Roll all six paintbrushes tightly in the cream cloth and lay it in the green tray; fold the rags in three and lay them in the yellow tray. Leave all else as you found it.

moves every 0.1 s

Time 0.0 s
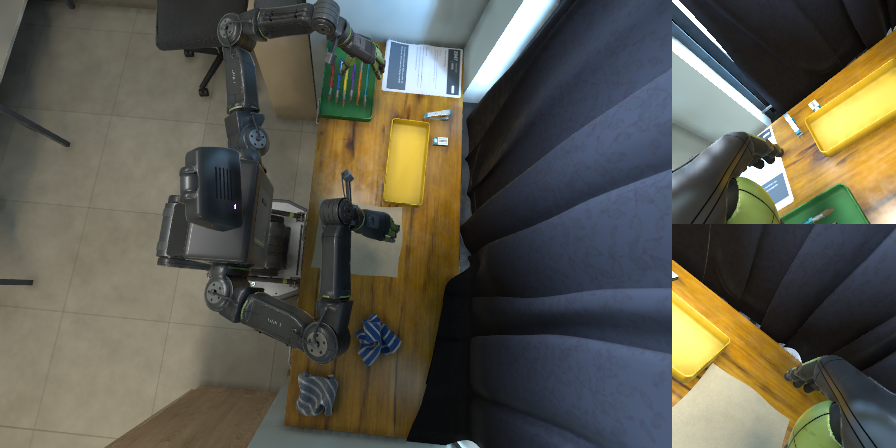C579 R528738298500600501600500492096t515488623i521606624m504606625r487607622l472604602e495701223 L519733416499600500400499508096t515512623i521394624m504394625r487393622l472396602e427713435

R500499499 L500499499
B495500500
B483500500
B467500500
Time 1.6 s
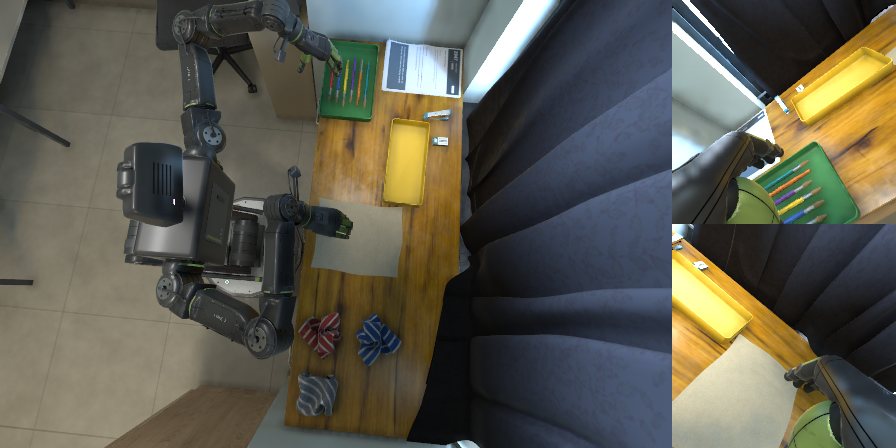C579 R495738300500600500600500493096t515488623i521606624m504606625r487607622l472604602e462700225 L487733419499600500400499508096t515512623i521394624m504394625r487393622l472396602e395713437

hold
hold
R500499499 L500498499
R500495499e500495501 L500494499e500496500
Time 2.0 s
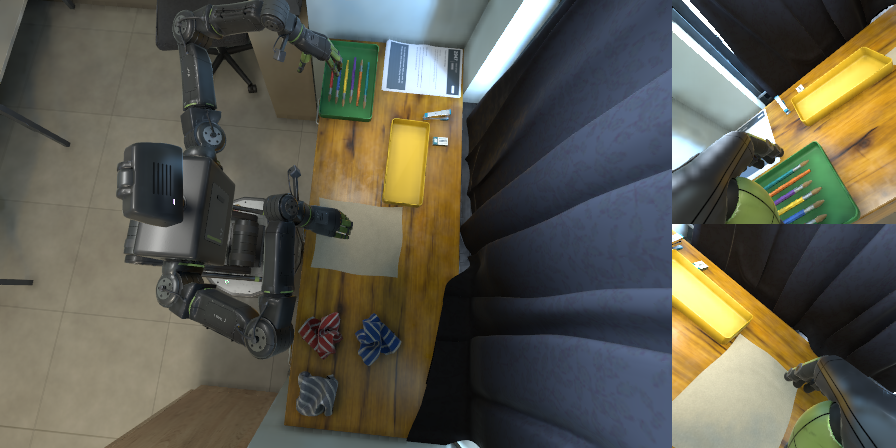C579 R495738300500600500600500492096t515488623i521606624m504606625r487607622l472604602e462700225 L487733419499600500400499508096t515512623i521394624m504394625r487393622l472396602e395713437

R499488499e500488501 L500488499e500489500
R499481499e500482501 L500481499e500482500
R500476499e500479501 L500475499e501480500
R500474499e500477502 L499473499e502480500
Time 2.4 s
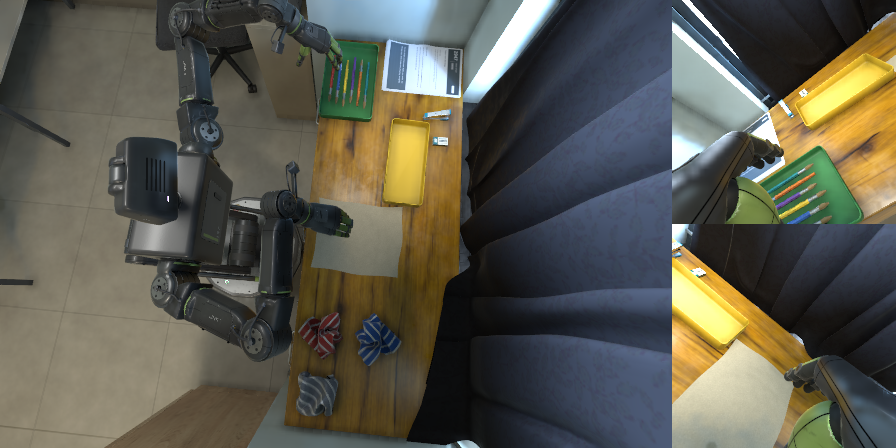C579 R495729300500600501600500492096t515488623i521606624m504606625r487607622l472604602e462694225 L487724419499600500400499508096t515512623i521394624m504394625r487393622l472396602e395706437

R500476499e500478501 L499476499e501480500
R499479499e500480501 L500479499e500480500
R499480499e500481501 L500480499e500481500
R500482499e501481501 L500481499e500482500
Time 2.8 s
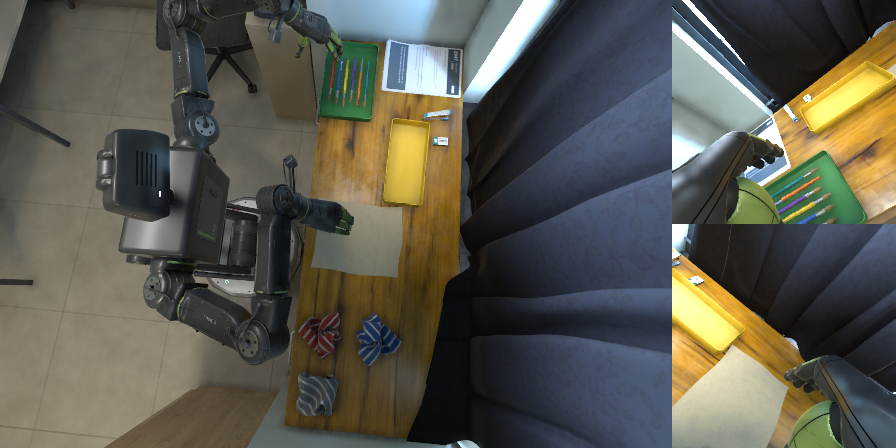C579 R495720300500600500600500493096t515488623i521606624m504606625r487607622l472604602e462685225 L487715419499600500400499508096t515512623i521394624m504394625r487393622l472396602e396698437

R500479499e501479501 L500478499e500480500
R499479499e501478501 L500478498e499478500
R499477499e500478501 L499477498e499478500
R500479499e500479501 L499478499e499479500
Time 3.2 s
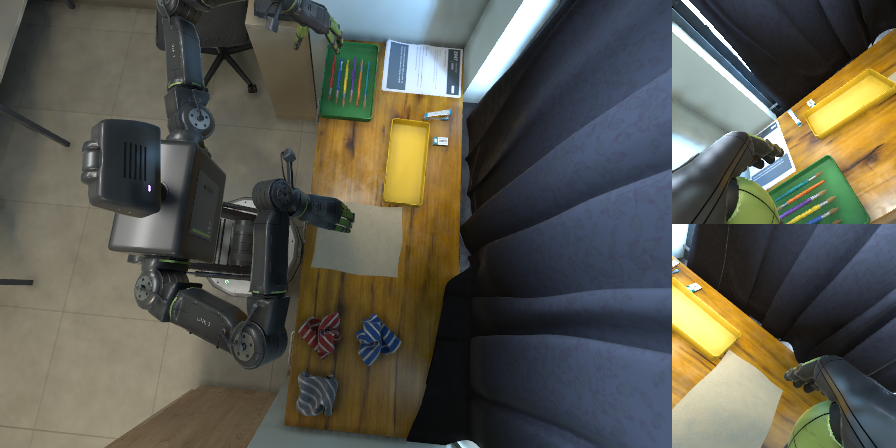C579 R495711300500600501600500492096t515488623i521606624m504606625r487607622l472604602e462676225 L487706419499600500400499508096t515512623i521394624m504394625r487393622l472396602e395689437

R499484499e501482501 L499483500e497480500
R499492499e502489501 L499492499e497487500
hold
hold
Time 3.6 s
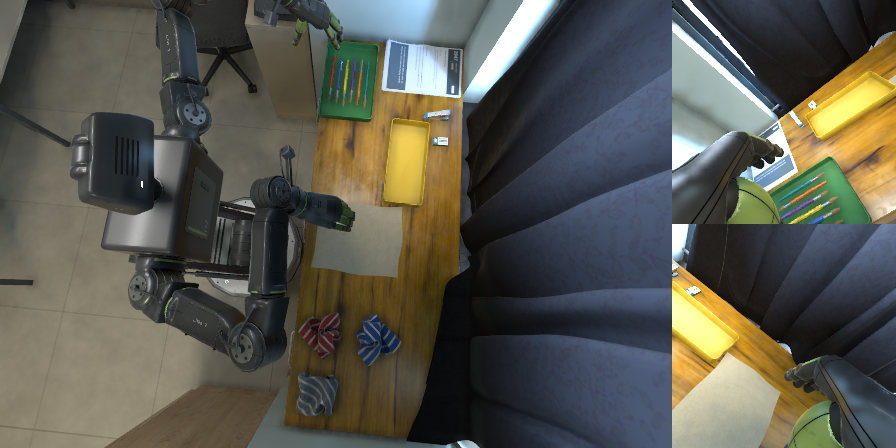C579 R495708300500600500600500493096t515488623i521606624m504606625r487607622l472604602e462670225 L487704419499600500400499508096t515512623i521394624m504394625r487393622l472396602e395683437

L499498499
hold
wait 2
Li501500500r500513502l500503502
Li502500500m501500500r501546492l502524507
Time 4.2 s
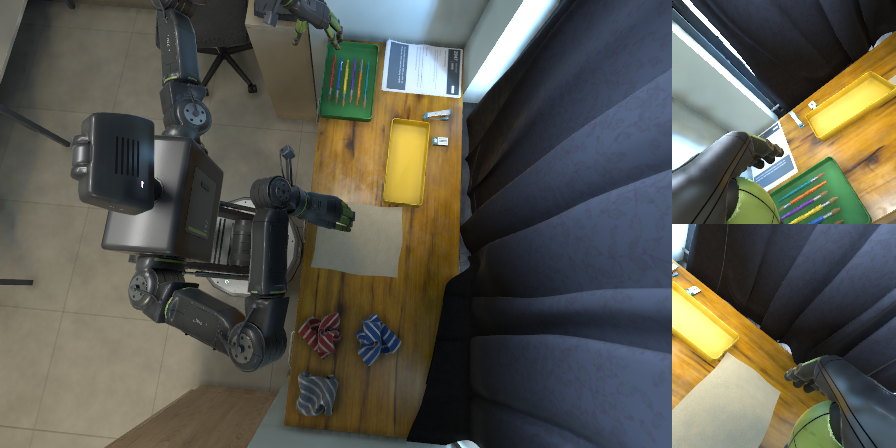C579 R495708300500600500600500492096t515488623i521606624m504606625r487607622l472604602e462671225 L487703419499600500400499508096t515512623i521394624m504394625r487396622l472396603e395683437

Li502500500m502500500r502561468l506556494
Lr502549450l507561465
Lr502521458l504537454
Ll501509465
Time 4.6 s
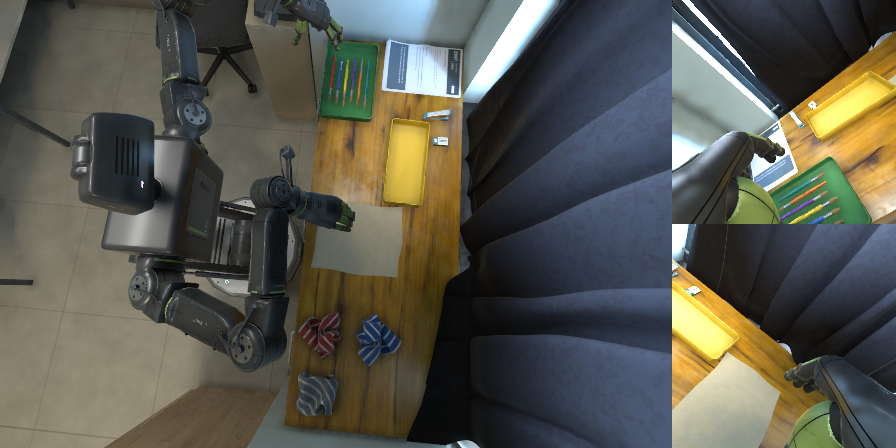C579 R495708300500600500600500492096t515488623i521606624m504606625r487607622l472604602e462671225 L487703419499600500400499508096t515512623i523394624m506394625r490460576l479463575e395683437

Ll500500488
Lt500499500i501501500m500501500r500500495l501499495
R499500497 L501500500r500500498l501500498
R498502493500499500500 L502503501t500498501i500502501m500502500r500499497l500499498
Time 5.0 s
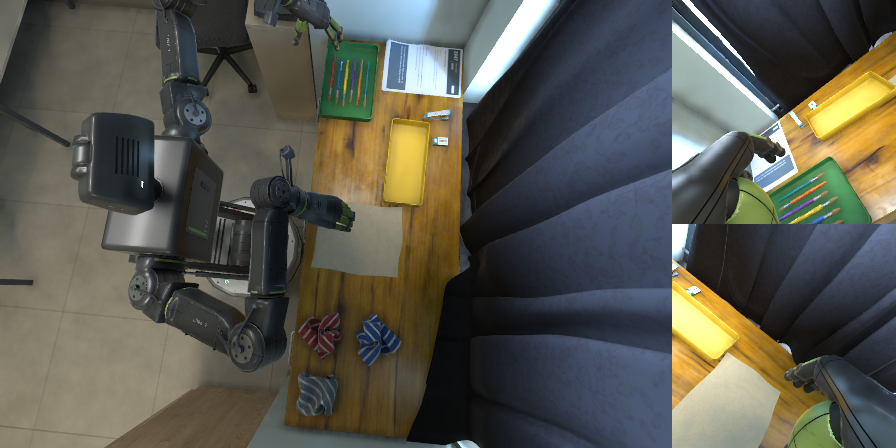C579 R495708300500600500600500492096t515488623i521606624m504606625r487607622l472604602e462671225 L487703419499600500400499508096t515512623i524395624m506394625r490460568l479462561e395683437

R498504488500498500500 L504508503t500498501m500502500r500500498
R497506485500498500500 L505511505t500496501i500503501m500502500r500499498
R497508481500498500500 L507515507t500494502i500503501r500500499
R496510477500497500500 L509518509t500498500i500501500m500501500
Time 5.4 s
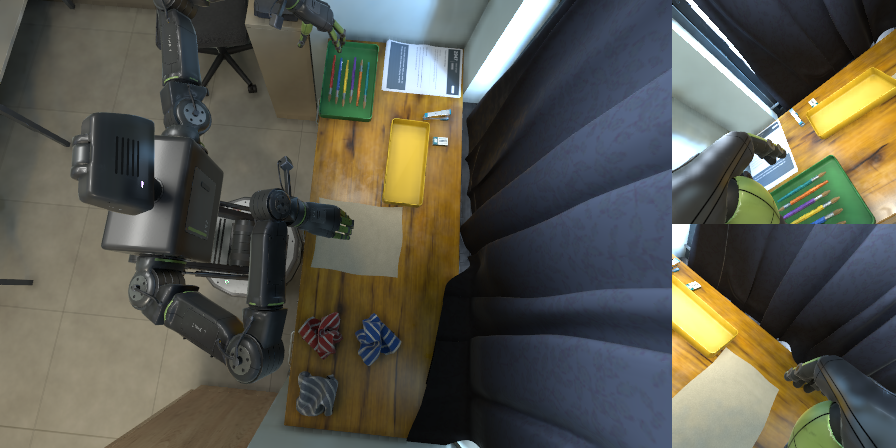C579 R494711294500600500600500495096t515488623i521606624m504606625r487607622l472604602e461673219 L489709421499600500400499508095t515508624i524398626m506397625r490460566l478461560e395684438

R496511475500496500500 L510520509t500496500i500504500m500505500
R496511475500496500500 L510520509
R496511475500496500500 L510520509i500504500m500505500
R496511475500496500500 L510521510t500496500i500504500m500505500
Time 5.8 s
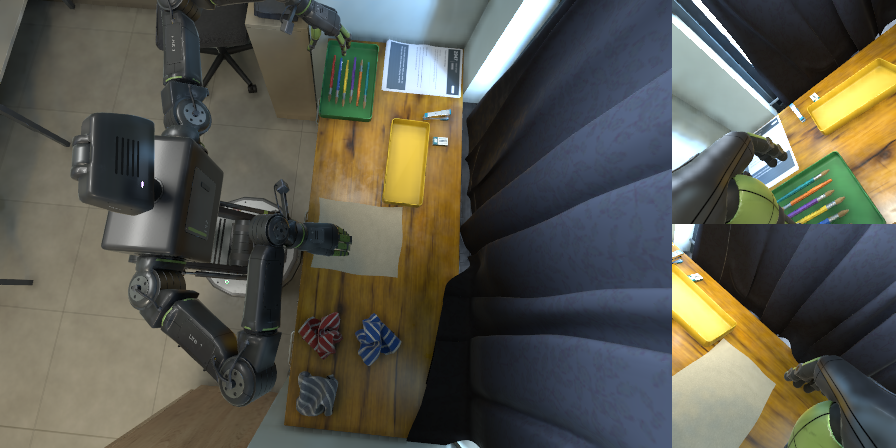C579 R493716285500600500600500500096t515488623i521606624m504606625r487607622l472604602e456679207 L494717425499600499400499508088t515505624i524402626m506401625r490460566l478461560e397686438

R496511475500497500500 L509521510t500493500i500504500m501505500
R495511475500497500500 L509520510501501499500t500502499i500506499m501505500
R495511475500496500500 L510519509t500509498i500503499m500505500
R496511475500496500500 L510520509t500509499i500504500m500505500
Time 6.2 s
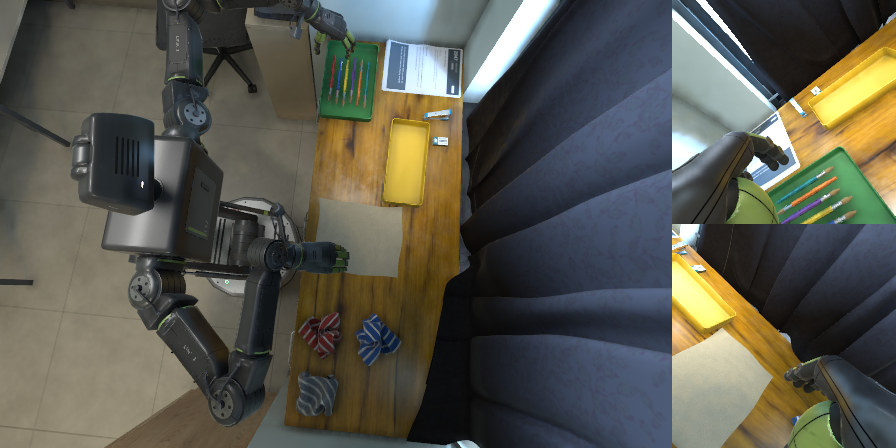C579 R491722273501600500600499507096t515488623i521606624m504606625r487607622l472604602e449684197 L499727430500600500400500509080t515503625i523409625m507408625r490460566l478461560e400689439

R496511475500497501500 L510521509500500500500i500506500m500505500
R496511475500497501500 L510521509i500507500m500505500
R496511475500496500500 L510520510m500505500
R496511475500496500500 L510519509i500506500m500507500
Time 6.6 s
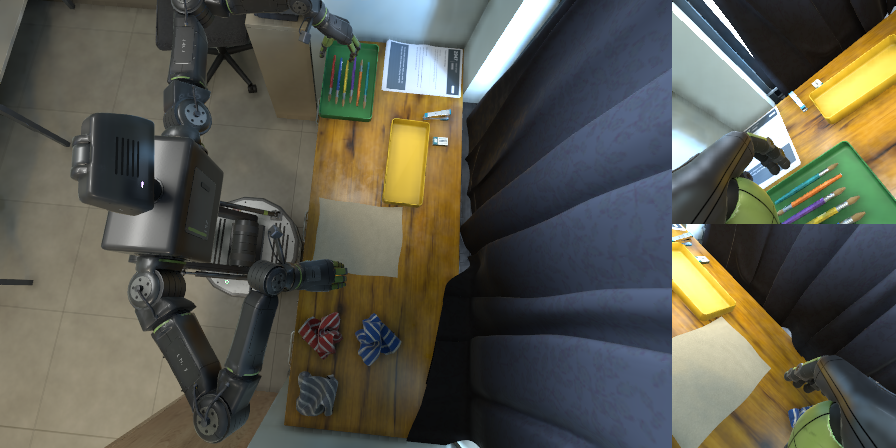C579 R490727263500600500599500512096t515488623i521606624m504606625r487607622l472604602e440690187 L503737435500600500400500509078t515508624i523416625m506414625r490460566l478461560e404693439

R496511475500496500500 L509520509i500505500m500505500
R496511475500497500500 L509520510i500505500m500505500
R496511475500497500500 L510520510i500505500m500505500
R496511475500496500500 L510520509i500505500m500505500
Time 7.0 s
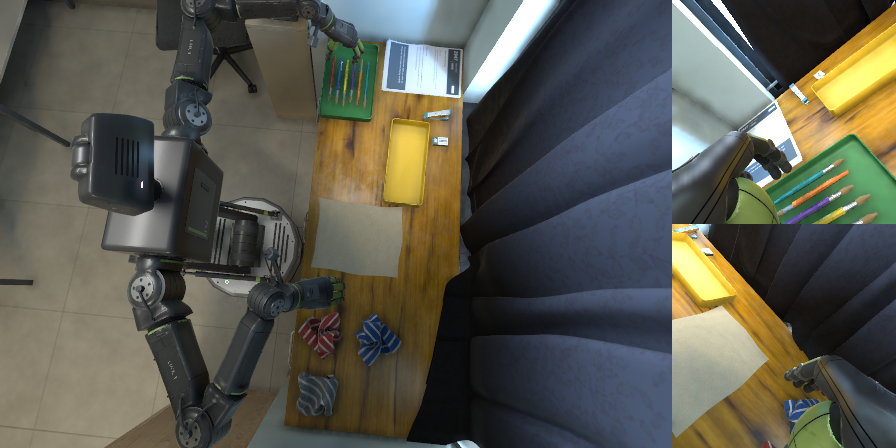C579 R489732252500600500599500517096t515488623i521606624m504606625r487607622l472604602e429695180 L508746439500600500400500509072t515508624i523422625m506421625r490460566l478461560e408697439

R496511475500496500500 L510520509501501500500i500505500m500505500
R495511475500497500500 L510520509i500504500m500505500
R496511475501497500500 L510520509i500504500m500505500
R496512475501496500500 L510520510i500504500m500505500
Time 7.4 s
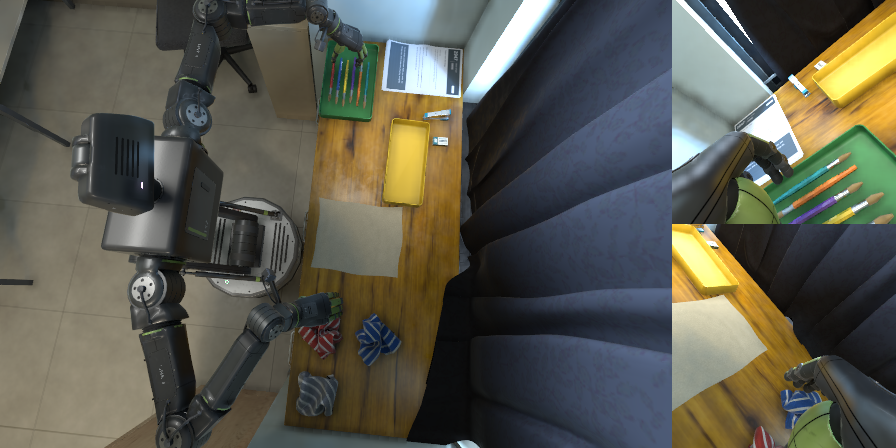C579 R487737242500600500597500522096t515488623i521606624m504606625r487607622l472604602e417699175 L512756444499600500400499510065t515508624i523428625m506427625r490460566l478461560e414704439

R496510477500497500500 L509518509i500504500m500505500
R497508481500497500500 L507515507i500504500m500505500
R498506486 L505511505i500504500m500505500
R498505489500499500500 L504508504i500504500
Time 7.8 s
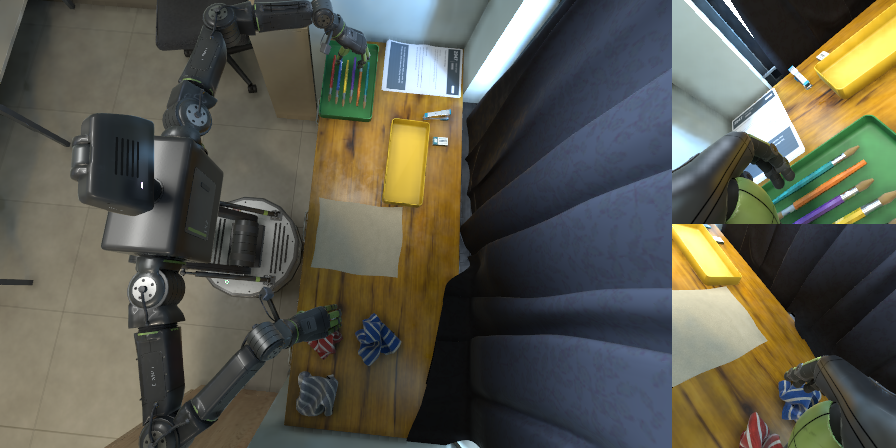C579 R486741233500600500596500527096t515488623i521606624m504606625r487607622l472604602e409701173 L515763447500600500400500510060t515508624i523433625m506434625r490460566l478461560e418709438

R498502493 L502504502t500489502m500503499r500500499l501500499
L501500500t500497500i500500501m500501500r500499500l501500500
Lt500488500i500501500r500500501
Lt500491499r500500501
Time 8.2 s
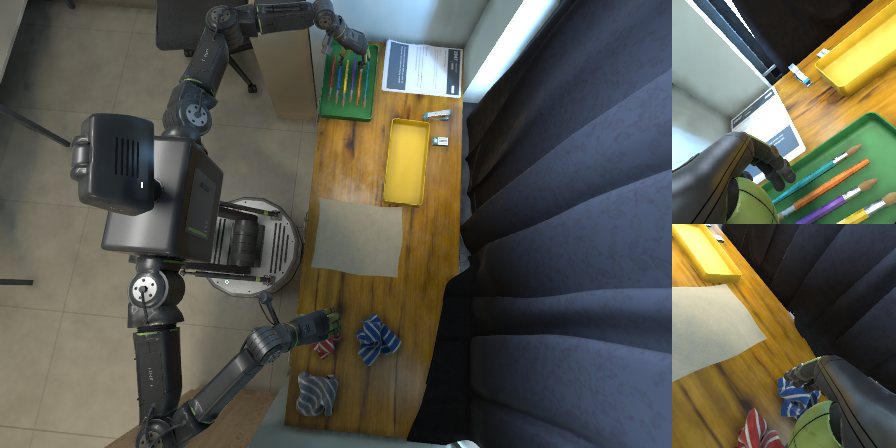C579 R486742232500600500596500527096t515488623i521606624m504606625r487607622l472604602e407701173 L516764448500600500400500510051t515501625i523435626m506436625r490460566l479461559e419710438

Lt500489500i500501500
Lt500488500
L499498499t500486500
L499497499t500486500
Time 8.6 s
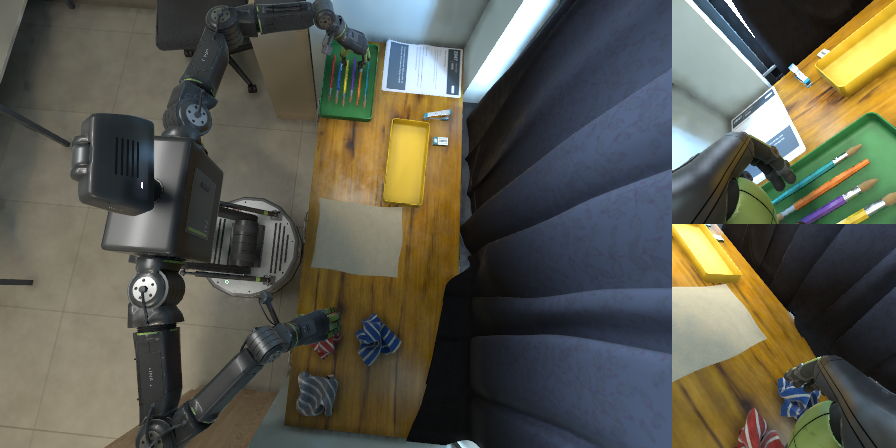C579 R486742232500600500596500527096t515488623i521606624m504606625r487607622l472604602e407701173 L516764448500600500400500510037t515488625i523436626m506436625r490460567l479461560e419710438

R499499499 L499497499t500486500
Lt500491498i500504498m500504498r500500499l500500499
Lt500499500i500500499m500499500l499500500
Lt500495499i500502499m500502499l500500499
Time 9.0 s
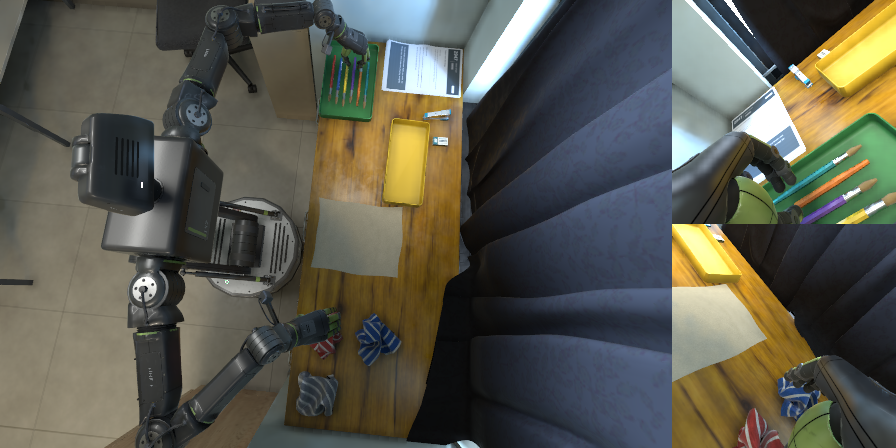C579 R486742232500600500596500527096t515488623i521606624m504606625r487607622l472604602e407701173 L516764448500600500400500510020t515473624i523438624m506438624r490460566l479461559e419710438

L499500499t501486497i499505499m500505498r500500498l500500498
L499503499t502478493i499510497m499510496r500500497
L499508500t500503501i500497501m500498501r500500501l500500501
L499513501t499509503m500494503
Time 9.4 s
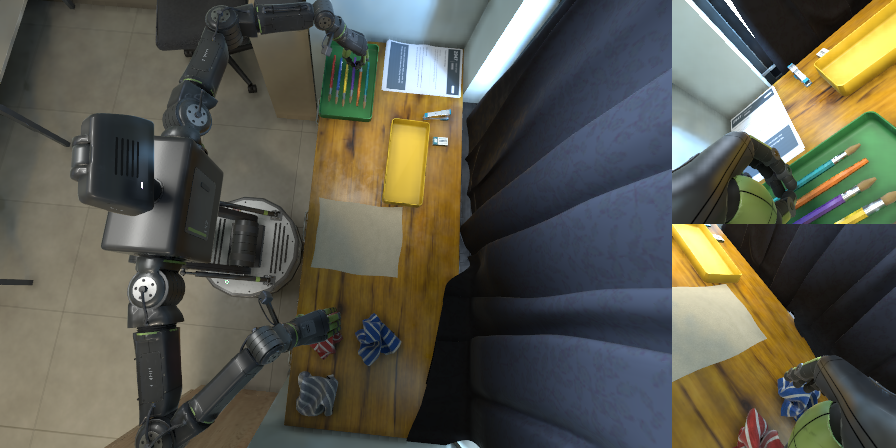C579 R486742232500600500596500527096t515488623i521606624m504606625r487607622l472604602e407701173 L516766448500600500400500510000t517458620i523444623m506443622r490460564l478461558e419710438

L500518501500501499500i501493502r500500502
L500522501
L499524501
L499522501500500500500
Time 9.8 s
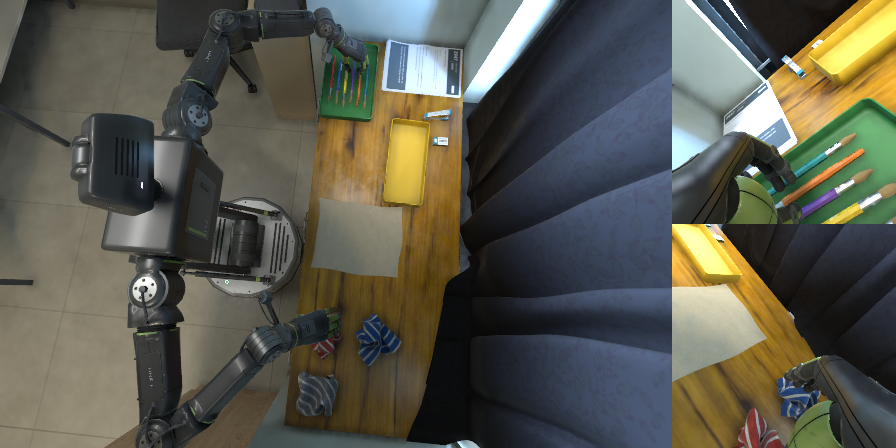C579 R486742232500600500596500527096t515488623i521606624m504606625r487607622l472604602e407701173 L516775448500600500401500510018t515470624i524437625m506437625r490460566l478461559e420713437

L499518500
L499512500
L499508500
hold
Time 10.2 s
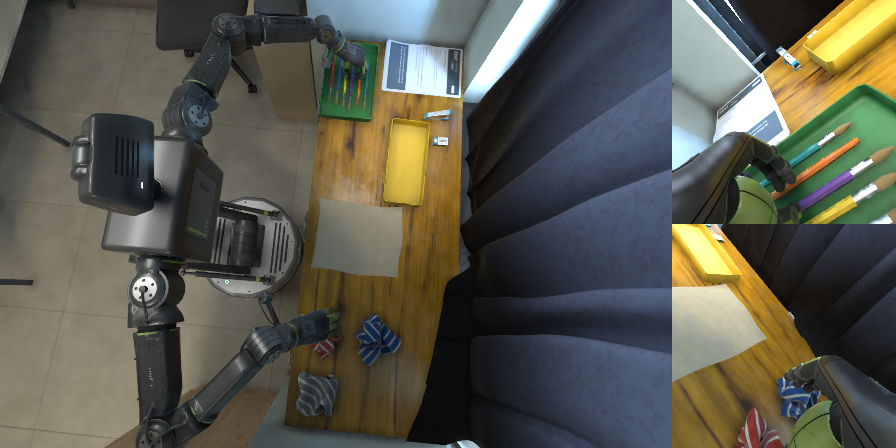C579 R486742232500600500596500527096t515488623i521606624m504606625r487607622l472604602e407701173 L516782449500600500401500511018t515470624i524437625m506437625r490460566l478461559e421716436

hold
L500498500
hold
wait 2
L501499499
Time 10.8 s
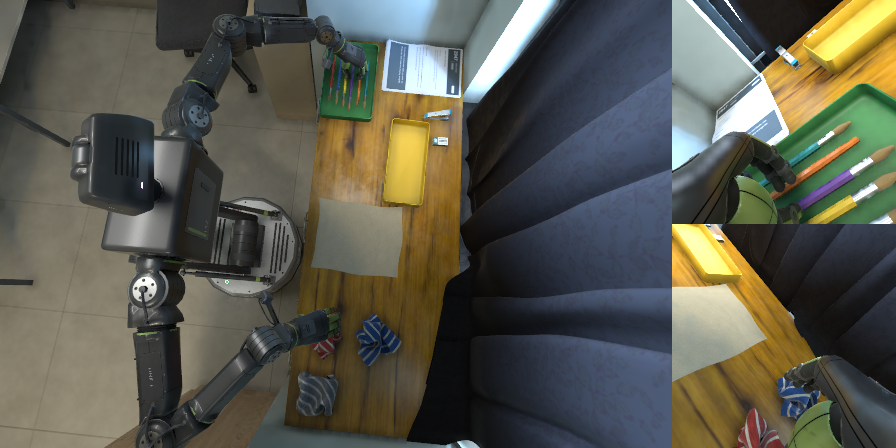C579 R486742232500600500596500527096t515488623i521606624m504606625r487607622l472604602e407701173 L516782449500600500401500511018t515470624i524437625m506437625r490460566l478461559e421716436

L503499499
L505499499
L505499499500501500500
L505499498
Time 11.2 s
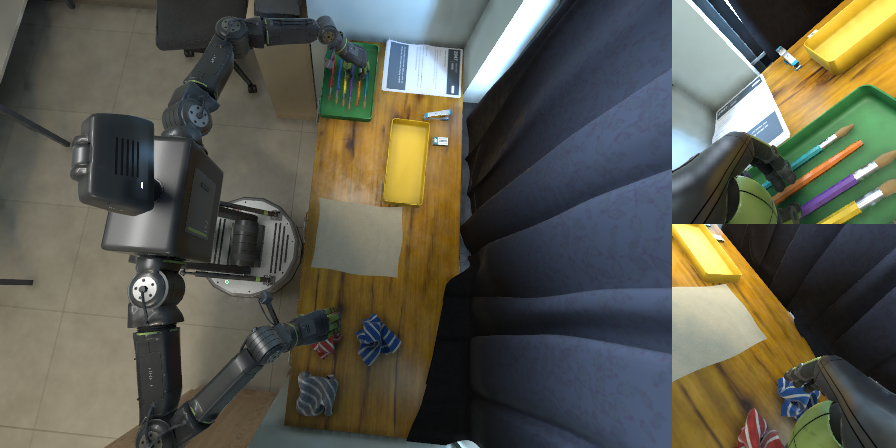C579 R486742232500600500596500527096t515488623i521606624m504606625r487607622l472604602e407701173 L518782449500600500401500511018t515470624i524437625m506437625r490460566l478461559e423718436

L505499498500500500500
L505500498
L505501498
L504501499
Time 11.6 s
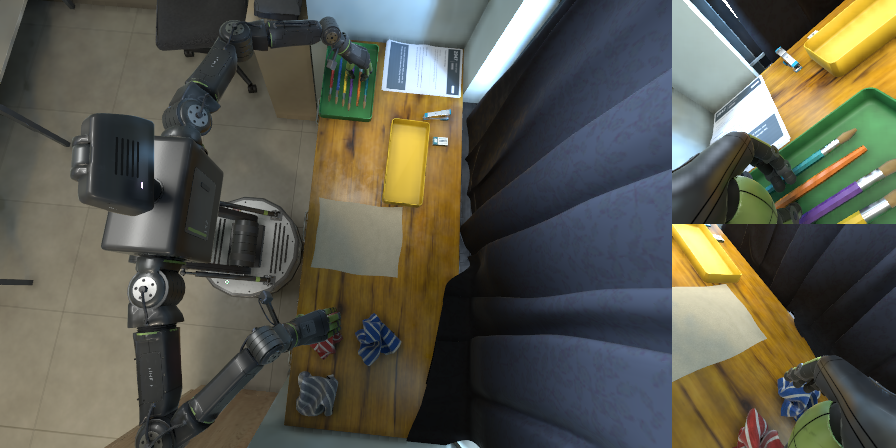C579 R486742232500600500596500527096t515488623i521606624m504606625r487607622l472604602e407701173 L520783448500600500401500511018t515470624i524437625m506437625r490460566l478461559e426720434

L504502499
L502504499
L500504500
L499504500
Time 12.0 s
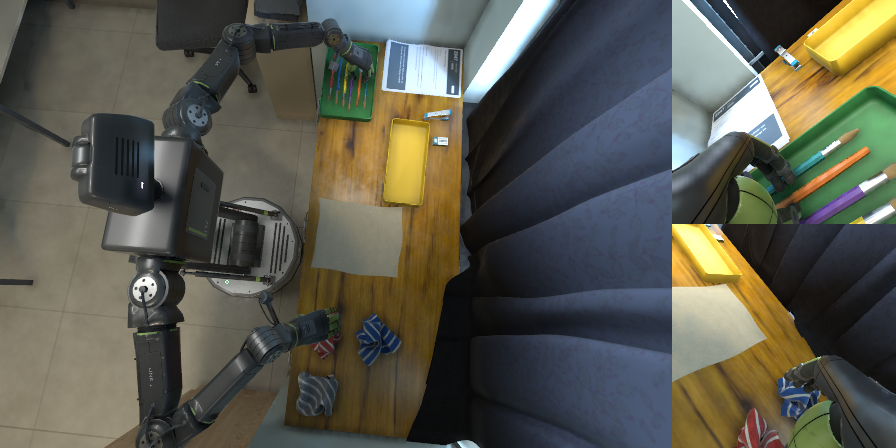C579 R486742232500600500596500527096t515488623i521606624m504606625r487607622l472604602e407701173 L522784448500600500401500511018t515470624i524437625m506437625r490460566l478461559e427721434

L500504500
L500505499
L499505499
L499504500
